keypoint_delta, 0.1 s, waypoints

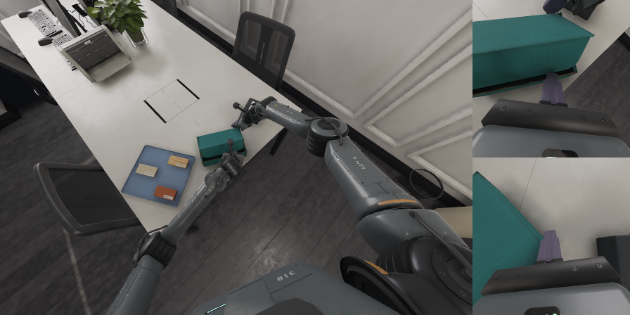R -11 778 509, -54 82 20, 34 0 94, 0. L -7 748 318, 8 79 61, 99 0 -12, 0. Base. Camera 854, 0 93 37, 100 0 0

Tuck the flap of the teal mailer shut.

R508486505500499500501499500 L499502498505497503496497504 B500500500
